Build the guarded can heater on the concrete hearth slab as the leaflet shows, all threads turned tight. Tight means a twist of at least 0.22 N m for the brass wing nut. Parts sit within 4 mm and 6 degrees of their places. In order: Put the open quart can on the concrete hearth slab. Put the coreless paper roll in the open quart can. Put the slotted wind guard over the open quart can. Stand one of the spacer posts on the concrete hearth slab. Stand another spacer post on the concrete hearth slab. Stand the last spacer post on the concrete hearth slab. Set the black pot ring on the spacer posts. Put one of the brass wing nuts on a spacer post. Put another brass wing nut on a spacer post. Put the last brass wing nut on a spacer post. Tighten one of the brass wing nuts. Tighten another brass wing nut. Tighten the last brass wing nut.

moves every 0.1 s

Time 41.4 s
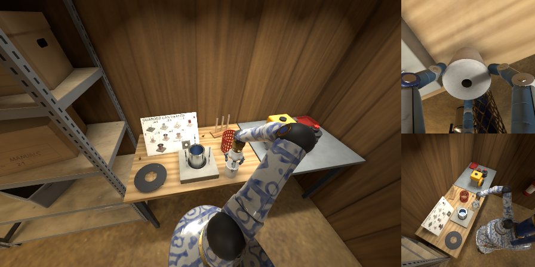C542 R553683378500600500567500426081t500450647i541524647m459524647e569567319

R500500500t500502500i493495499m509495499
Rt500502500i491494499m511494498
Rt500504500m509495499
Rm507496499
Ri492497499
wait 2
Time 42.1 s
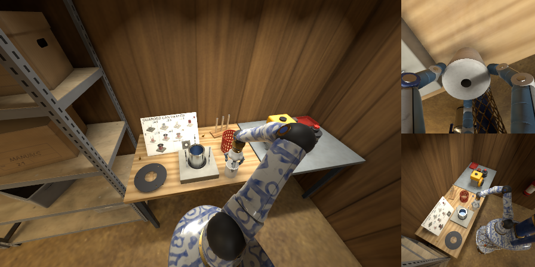C542 R553682378500600500567500426078t500449647i540522647m461522647e568567319

R499489500
R498477501500499500500
R494465503500497500500
R489455506500495500500i493496499m507496499
R486450506500494500500
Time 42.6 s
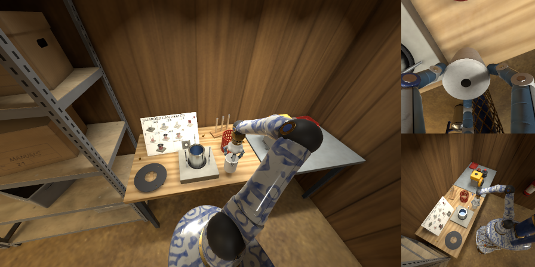C542 R549665379500600500571500430078t500449647i540522647m461521647e565560313

R485448507500494500500
R485447507499493501500
R485447507499493501500
R486448507500493500500
R485449508499493500500
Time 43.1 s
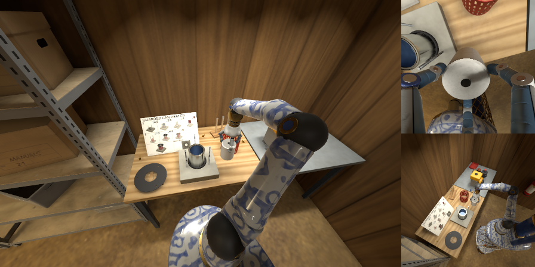C542 R541637383500600501580500440078t500449647i540522647m461521647e558551307

R483451509499494500500
R479455510500494500500
R472466512500493500500i494496499
R465477516499493500500
R460489519499493500500
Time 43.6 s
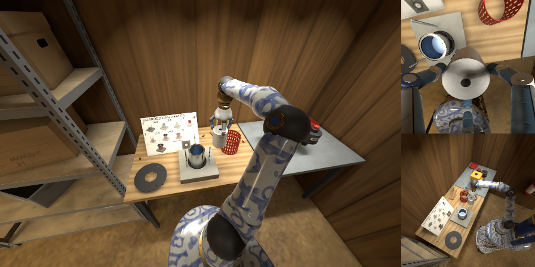C542 R526618390500600500587500451077t500449647i540521647m461521647e551550311

R459497519500494500500
R469502513500496500500
R483504507500497501500
R493503503
R497501502
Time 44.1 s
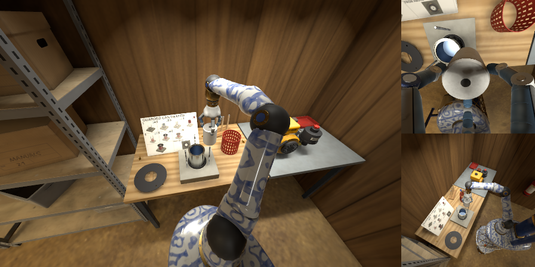C542 R514619395500600499590500456077t500449647i540521647m461521647e546554321

R498500501501500500500
hold
hold
R491500499
R480502499
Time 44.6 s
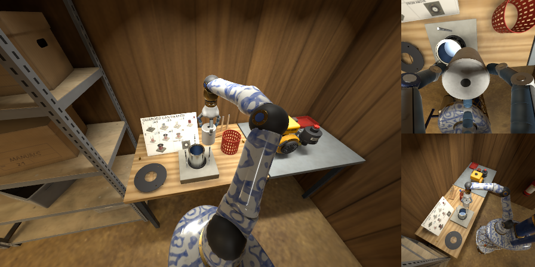C542 R511619395500600500590500456077t500449647i540521647m461521647e545554321

R467503498501500501500
R461506497
R465515497501500501500
R475526499i494496499m506496499
R487532500
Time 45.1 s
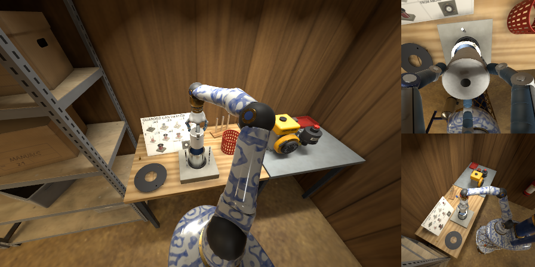C542 R494628394499600501590502456077t500449647i540521647m461521647e540555326

R496533500
R500526499
R500518499
R500514500
R500514500
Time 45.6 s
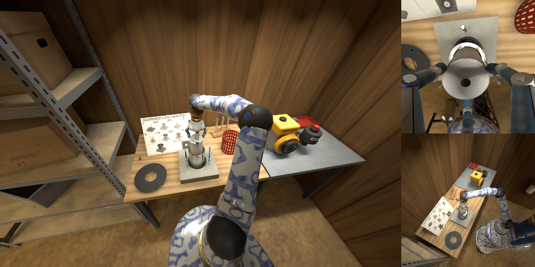C542 R494641394499600501590502456077t500449647i540521647m461521647e541559329

R499521500
R499529500
R499534501
R499536500
R499529500
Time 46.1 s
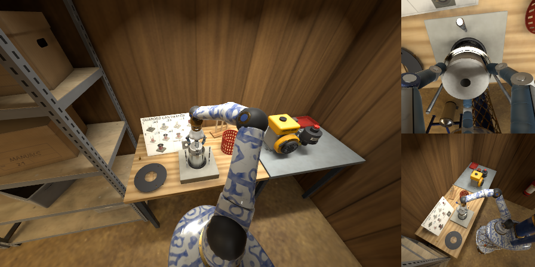C542 R493658394498600501590502456077t500449647i540521647m461521647e541564334

R499519500
R499509500m505495499
hold
hold
R501500500m505496499
Rt500494500i504503501m496502501
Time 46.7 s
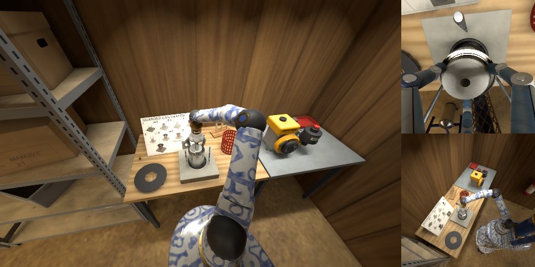C542 R493661394498600501590502456077t500449647i540520646m461520646e541566336

Rt500474498i520513500m480513500
Rt500456490i543527492m457527492
R500501499t500453482i546528487m451530487
Rt500467482i534521484m462524482
Ri520512486m479513485
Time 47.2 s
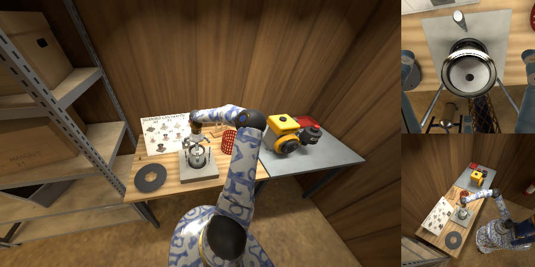C542 R493662394498600501590502456142t500401635i588551635m411551634e541566336

hold
hold
Rm497502498
R500499501t500502502i498499502m503498502
R500493505502499500500t500508507i492495506m505497504
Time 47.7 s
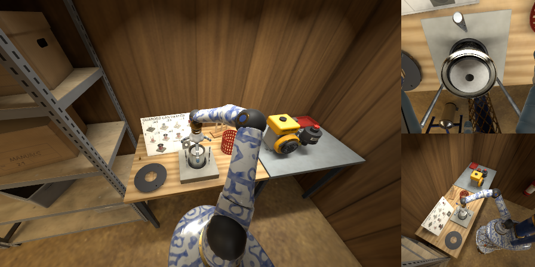C542 R493661395498600502590502456142t500393628i594554630m407553631e541566336

R499487511505499500500t500510509i490494507m509495506
R499487526510500500500t500504502i496498503m504498503
R498490540515500501500t500510505i488493507m514492508
R498492543517500501500t500502502i498499501m502499502
R498494537515500500500t500506505i493496504m506496504
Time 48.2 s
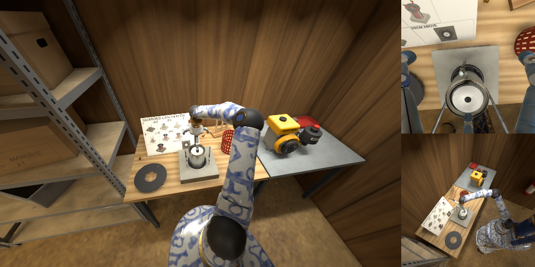C542 R493655413498597524590513458142t500404637i582547638m418547638e539566336

R499500523510500500500t500512506i486492506m514492506
R500507511506500500500t500498499i502502498m498501498
R500512503
R499512501i510506495
R499507502m495503497
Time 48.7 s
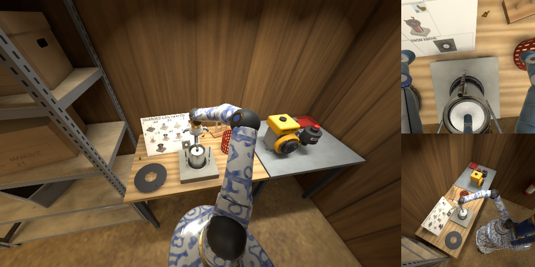C542 R492659418498595531590515459142t500402637i584549637m416548637e537567338

R499502503
R498500503
R498499502
R499494501
R500489500
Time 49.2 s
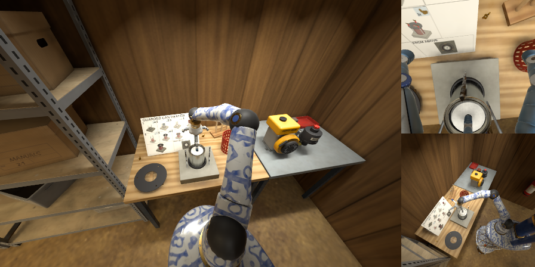C542 R492658419498595531590515459142t500402636i585549636m415549636e537568339

R500485500
R500483500
R500488500
hold
hold
